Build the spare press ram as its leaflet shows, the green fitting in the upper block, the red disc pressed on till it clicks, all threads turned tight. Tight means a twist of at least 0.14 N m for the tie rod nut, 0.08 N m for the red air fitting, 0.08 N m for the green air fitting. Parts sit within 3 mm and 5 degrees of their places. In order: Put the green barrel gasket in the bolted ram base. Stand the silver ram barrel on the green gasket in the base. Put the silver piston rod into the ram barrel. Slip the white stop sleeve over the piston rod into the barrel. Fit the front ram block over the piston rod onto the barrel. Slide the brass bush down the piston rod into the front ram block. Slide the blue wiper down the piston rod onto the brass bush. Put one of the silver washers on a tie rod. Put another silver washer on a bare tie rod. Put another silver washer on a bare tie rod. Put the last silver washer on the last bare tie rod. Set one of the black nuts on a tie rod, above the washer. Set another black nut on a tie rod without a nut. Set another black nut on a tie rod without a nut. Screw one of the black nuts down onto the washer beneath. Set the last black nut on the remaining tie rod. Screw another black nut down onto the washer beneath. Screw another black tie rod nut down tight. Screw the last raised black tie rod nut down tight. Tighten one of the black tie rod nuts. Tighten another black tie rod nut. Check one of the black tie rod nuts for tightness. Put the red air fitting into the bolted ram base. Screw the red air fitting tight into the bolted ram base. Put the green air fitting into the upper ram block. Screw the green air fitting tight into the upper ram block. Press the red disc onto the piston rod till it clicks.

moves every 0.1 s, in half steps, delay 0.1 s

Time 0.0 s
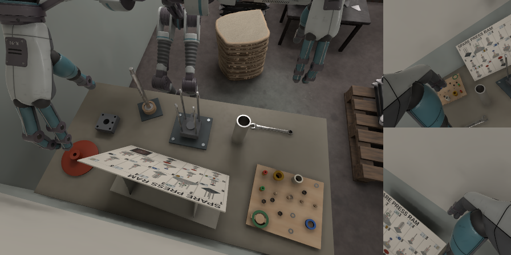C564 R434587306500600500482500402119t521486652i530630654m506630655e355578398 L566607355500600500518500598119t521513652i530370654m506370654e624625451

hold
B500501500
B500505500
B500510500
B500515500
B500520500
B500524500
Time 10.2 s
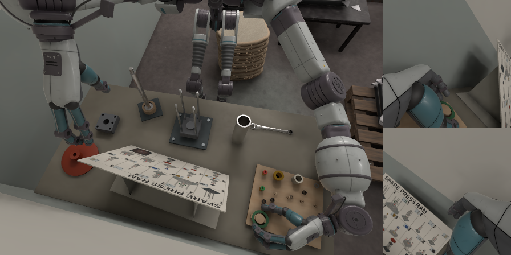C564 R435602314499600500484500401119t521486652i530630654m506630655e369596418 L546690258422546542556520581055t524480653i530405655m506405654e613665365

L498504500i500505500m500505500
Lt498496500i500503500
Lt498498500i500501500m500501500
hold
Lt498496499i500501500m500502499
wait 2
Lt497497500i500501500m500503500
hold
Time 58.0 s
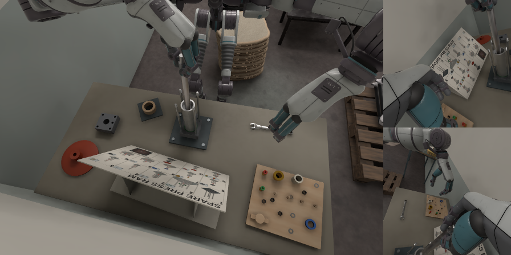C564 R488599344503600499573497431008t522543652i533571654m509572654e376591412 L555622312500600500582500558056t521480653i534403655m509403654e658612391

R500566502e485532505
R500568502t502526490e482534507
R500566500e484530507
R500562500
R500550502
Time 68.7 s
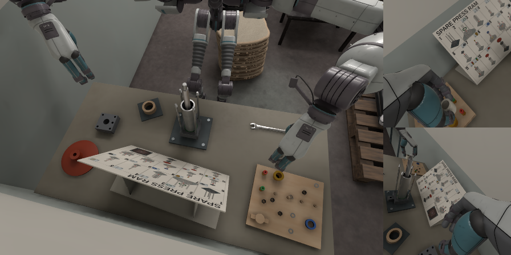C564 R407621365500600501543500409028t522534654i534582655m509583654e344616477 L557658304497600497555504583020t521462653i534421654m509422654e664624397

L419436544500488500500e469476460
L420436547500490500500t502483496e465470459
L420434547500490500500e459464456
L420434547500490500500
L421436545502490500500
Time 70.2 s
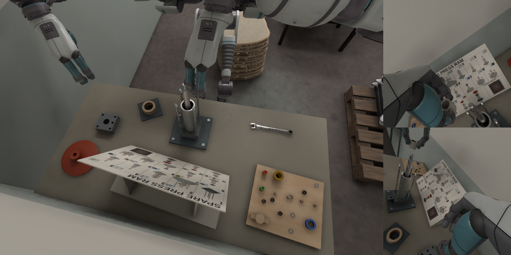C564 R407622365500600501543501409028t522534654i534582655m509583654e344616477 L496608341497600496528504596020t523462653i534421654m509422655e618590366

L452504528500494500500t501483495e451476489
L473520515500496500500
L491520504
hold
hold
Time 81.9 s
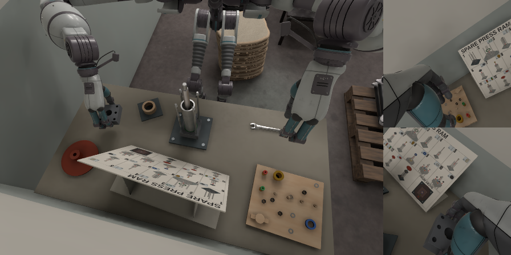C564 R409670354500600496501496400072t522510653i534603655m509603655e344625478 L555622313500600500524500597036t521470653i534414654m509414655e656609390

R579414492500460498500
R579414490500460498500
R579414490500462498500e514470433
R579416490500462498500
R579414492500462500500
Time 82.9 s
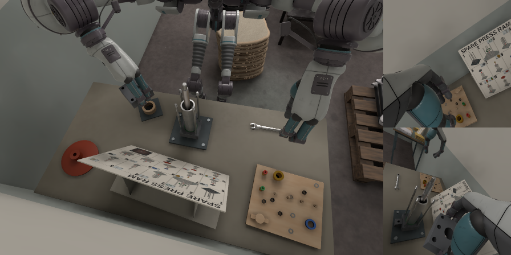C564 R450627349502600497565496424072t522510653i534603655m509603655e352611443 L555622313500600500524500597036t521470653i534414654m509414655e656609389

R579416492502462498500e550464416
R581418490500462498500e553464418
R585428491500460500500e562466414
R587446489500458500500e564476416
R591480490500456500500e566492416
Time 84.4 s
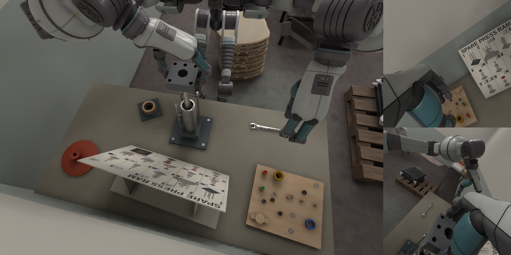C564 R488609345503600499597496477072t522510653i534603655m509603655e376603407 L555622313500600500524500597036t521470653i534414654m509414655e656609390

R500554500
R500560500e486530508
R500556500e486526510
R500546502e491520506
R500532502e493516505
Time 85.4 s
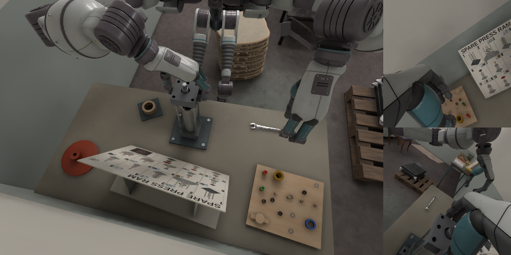C564 R488628345503600498597497476072t522510653i534603655m509603655e372611410 L555622313500600500524500597036t521470653i534414654m509414655e656609390

R500502498
R500506498
R500508500
R500508502
R500510502
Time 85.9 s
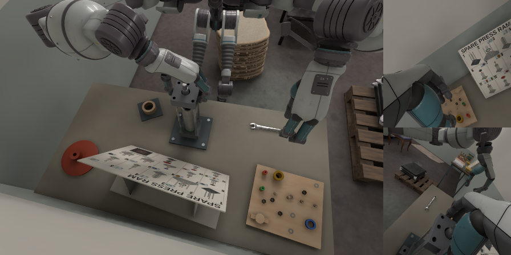C564 R488629345503600498597497476072t522510653i534603655m509603655e372612410 L555622313500600500524500597036t521470653i534414654m509414655e656609390

R500510500
R500508500
R500508500
R500508502
R500508502
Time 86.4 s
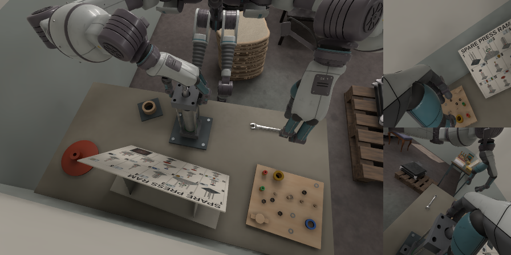C564 R488632345503600498597497476072t522510653i534603655m509603655e372614410 L555622313500600500524500597036t521470653i534414654m509414655e656609390

R500508500
R500508500
R500508500
R500508500
R500510500
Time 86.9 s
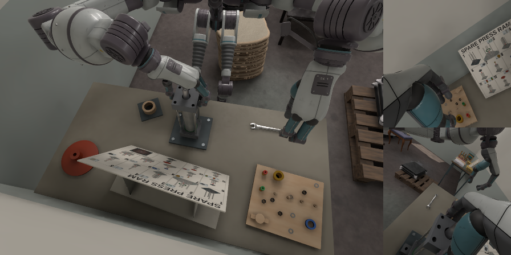C564 R488635345503600498597497476072t522510653i534603655m509603655e372615410 L555622313500600500524500597036t521470653i534414654m509414655e656609390

R500510502
R500508502
R500508500
R500508500
R500508500
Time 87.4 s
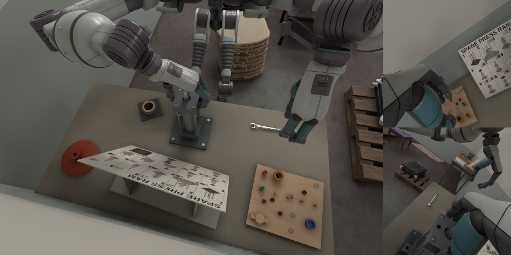C564 R488638345503600498597497476072t522510653i534603655m509603655e371617410 L555622313500600500524500597036t521470653i534414654m509414655e656609390

R500508500
R500508502
R500508500
hold
hold
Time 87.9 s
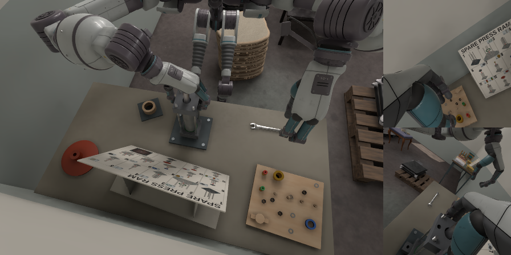C564 R488640345503600498597497476072t522510653i534603655m509603654e371619411 L555622313500600500524500597036t521470653i534414654m509414655e656609390

R500498500
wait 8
R500500500t500514500i499493500m500493499
Rt500502500i500499500m500499500
Rt500499500i500501500m500501500
hold
Ri500501500m500501500
Rt500499500i500501500m500501500
Rt500496500i500504500m500504500
Rt500494500i500507500m500507500
Rt500497500
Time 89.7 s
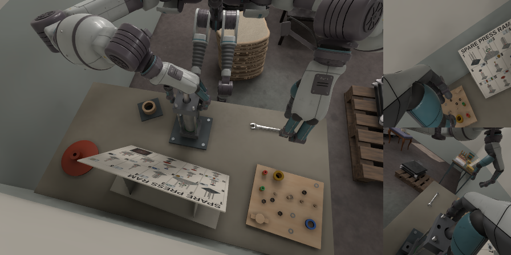C564 R488640345503600498597497476079t522506653i534606655m510606655e371619411 L555622313500600500524500597036t521470653i534414654m509414655e656609390

Ri500503500m500503500
Rt500501500
Rt500501500
Rt500501500
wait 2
R500482500 L503516494500502500500t500502500i500497500m500497500
R500460500 L506534487500504500500t500506500i500494500m500494500
R502434500 L514558478500506500500t500507500i500493500m500493500
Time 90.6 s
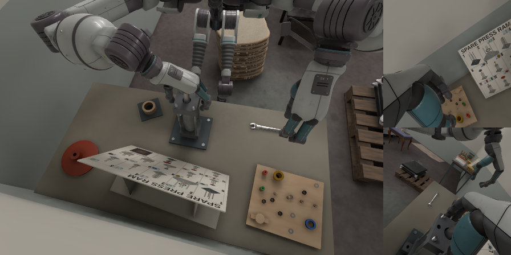C564 R487639345503600498597497476087t521504653i534611655m510611655e371618410 L555623312500600500524500597037t521470653i534414654m509413655e657609390

R502418500e512456492 L517574473498508500500
R502408500e514448492 L520588469498510502500
R498406500 L520592469498510502500
R486410499500504502500 L521596465498510502500e515530517
R466418498500510502500 L519596465498510502500
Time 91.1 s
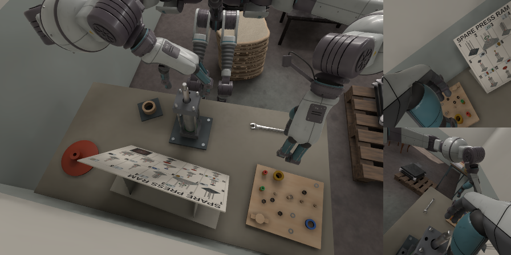C564 R488619345503600497597497476087t521504653i534611655m510611655e374608408 L559642305499600500531501595050t521477653i534407654m509406655e660618393

R436440496502518500500 L518594467498510502500
R407466495502526500500e457486555 L518594467496510501500
R391494495502530500500e444500571 L518588469496508501500
R389510494500532500500e446510572 L515576474498508502500
R391524495502532502500e449522570 L512558480498506500500
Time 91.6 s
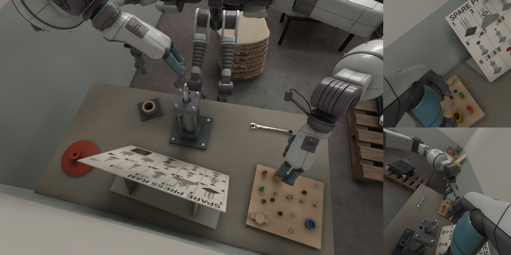C564 R470606344502600498591497459087t521504653i534611655m510611655e367602418 L564667296498600498540503592050t521477653i534407654m509406655e663626396

R392526493502532502500e455520567 L507540485498504500500
R392528493502530502500e459516568 L503522492
R391528495502530500500e461518570
R391526495500530500500e465516569
R391526495502532502500e470514564
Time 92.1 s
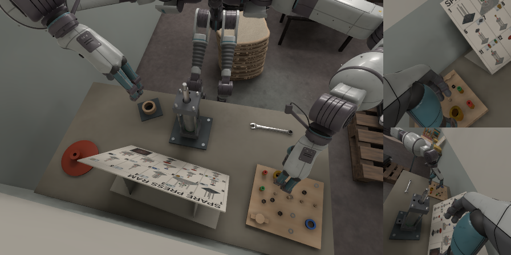C564 R441612342501600499576499435087t521504653i534611655m510611655e356608437 L566676293498600497542503590050t521477653i534407654m509406655e663629396

R392528493502532502500
R394526493502530502500
R399526494500528502500
R410522494500526502500
R430518495500520502500e490506535
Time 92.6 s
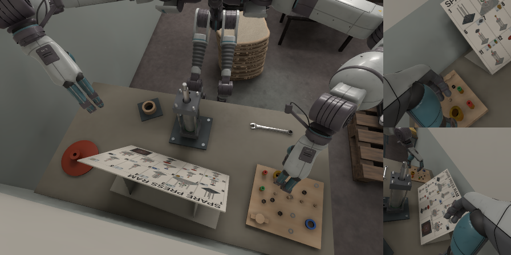C564 R413619341500600500556500417087t521504653i534611655m510611655e349612452 L566676293498600497542504590050t521477653i534407654m509406655e663629396

R452510497500514502500e493500525
R478504498500508502500
hold
hold
R500500500
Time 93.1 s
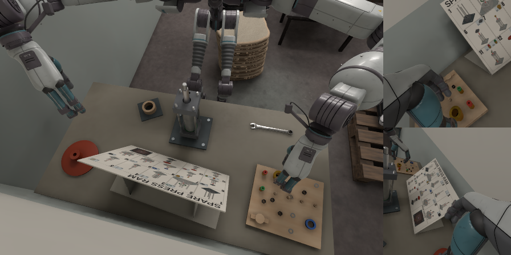C564 R402622340500600500546500411087t521504653i534611655m510611655e348613457 L566676293498600497542504591050t521477653i534407654m509406655e663629396

L500502500
L500516500
L500532500
L500538500
L500534500
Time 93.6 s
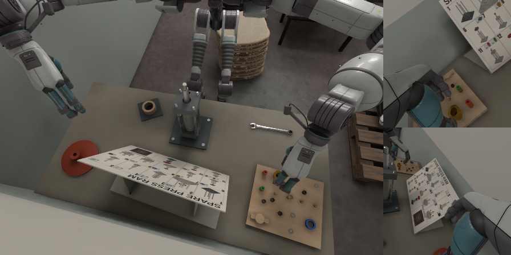C564 R402622340500600500546500411087t521504653i534611655m510611655e348613457 L566679293498600497542503591050t521477653i534407654m509406655e663630396

L500530500
L500528502
L500518500
hold
hold
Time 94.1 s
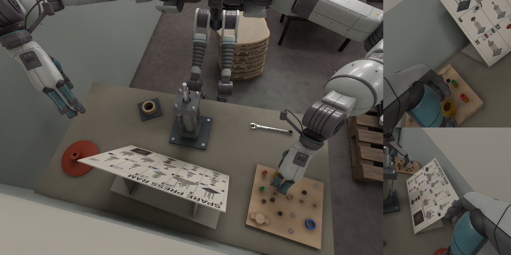C564 R402622340499600500546500411087t521504653i534611655m510611655e348613457 L566687293498600497542503591050t521477653i534407654m509406655e663632396

Lt501497500i500501500m500502500
Lt501493500i500505500m500506500
Lt500490500i500508500m500509500
Lt500489500i500510500m500510500
Lt500497500m500506500
Lt500502500i500505500m500506500
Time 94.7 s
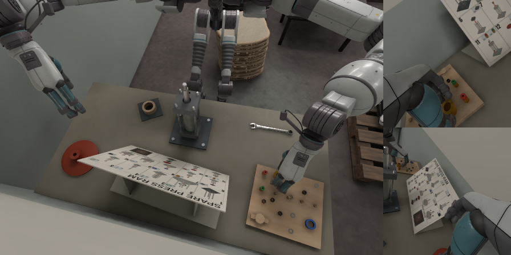C564 R402622340499600500546500411087t521504653i534611655m510611655e348613457 L566687293498600497542504591032t521468653i534415655m509415655e663632396

Lt500498499i500501500m500503499
Lt501487497i499504499m500505498
Lt502477494i499508497m499508496
Lt502477493i499510497m499510496
Lt502478494i499511497m499511496
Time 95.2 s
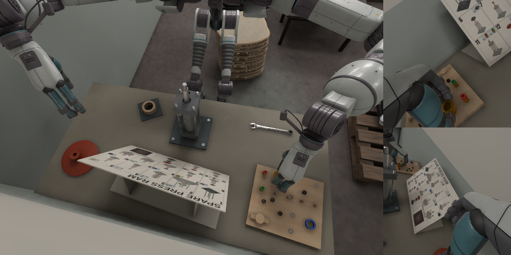C564 R402622340499600500546500411087t521504653i534611655m510611655e348613457 L566687293498600497542503591027t522465653i533419654m509418655e663632396

Lt501485496i499507498m500508497
hold
hold
L498478502
L495456503e500482498
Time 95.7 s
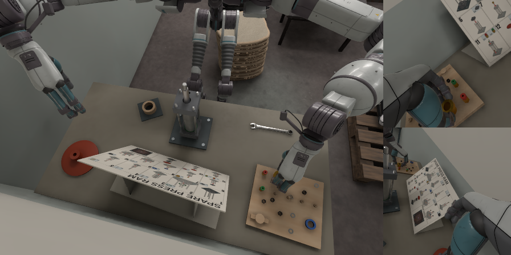C564 R402622340499600500546500411087t521504653i534611655m510611655e348613457 L566687293498600497542503591026t522465653i534419654m509418654e663632396

L484436509t501484496e497474493
L470428521500498500500
L450422532500496500500t501482495i499509498m500510496
L438422540t501479494m500511496
L431424544502496498500t501478494i498510498
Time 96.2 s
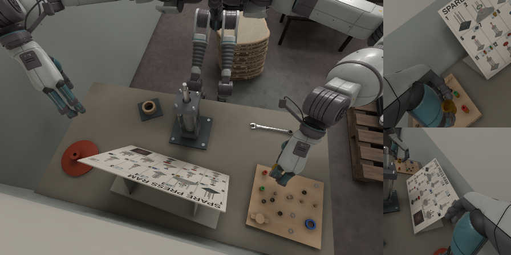C564 R402622340499600500546500411087t521504653i534611655m510611655e348614457 L560671297498600496541504591026t522465653i534419654m509418654e662627394

L429424546502494498500i498510497e474470467
L429426546500494500500e466464463
L429426546500496500500e464462463
L431426546502496500500
L429426546502494500500
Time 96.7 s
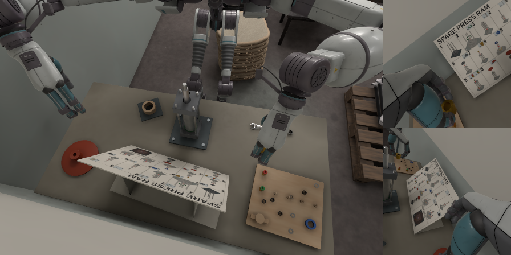C564 R402622340499600500546500411087t521504653i534611655m510611655e348613457 L542652309499600496537504593026t521465653i534420654m509419654e654620386

L429426546
L429426546500496498500
L429426546500494498500e443448457
L429424546e438440462
L429426546500496500500
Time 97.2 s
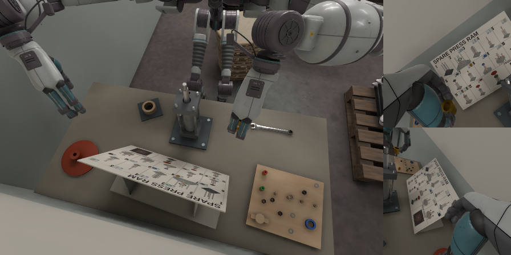C564 R402622340499600500546500411087t521504653i534611655m510611655e348613457 L523632321499600497533503594026t521465653i534420654m509419654e641609375

L429428546500496500500
L429424546500494500500
L429426546e424438472
L429426546500496498500e421432478
L429430546500494498500e422434482
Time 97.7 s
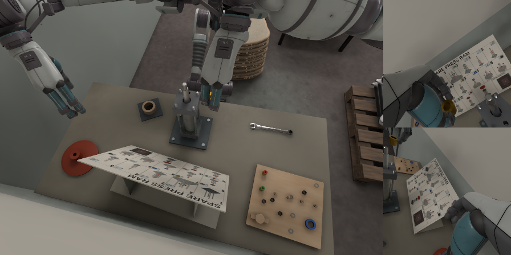C564 R402622340499600500546500411087t521504653i534611655m510611655e348614457 L505613333499600497529503596026t521465653i534420654m509418654e623595367

L429458546e424452482
L431488544500496500500e432466484
L452514532500496500500
L472524519
L490520508
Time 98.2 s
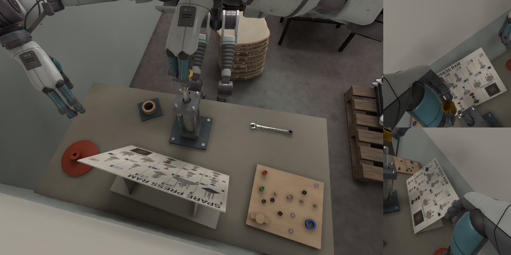C564 R402622340500600500546500411087t521504653i534611655m510611655e348613457 L488605345500600497524503597026t521465653i534420654m509418654e605583363

hold
hold
Lt503478494
hold
L498504498502500500500
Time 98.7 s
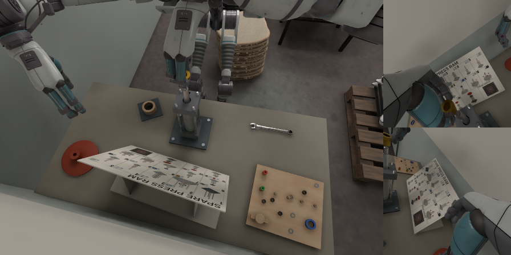C564 R402622340499600500546500411087t521504653i534611655m510611655e348613457 L487607346500600497524503597026t521465653i534420654m509419654e604584362

L499510496
L498512498502500500500
L500512500
L500510500
L500510500
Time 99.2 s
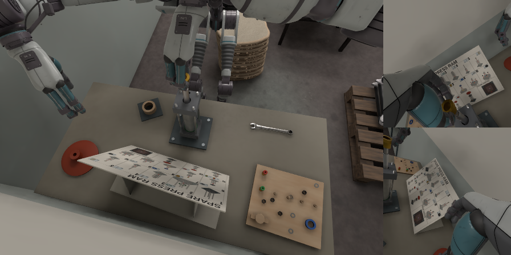C564 R402622340499600500546500411087t521504653i534611655m510611655e348613457 L486610345500600498524502597026t521465653i534420654m509419654e604585361

L500510500
L500512500
L500512500
L500510500
L500510500
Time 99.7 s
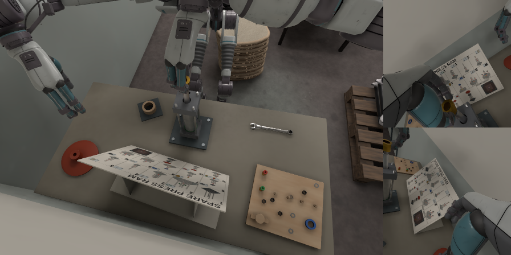C564 R402622340500600500546500411087t521504653i534611655m510611655e348613457 L486613345500600498524502597026t521465653i534420654m509419654e604587361

L500510500
L500512500
L500512500
L502512500
L502510500
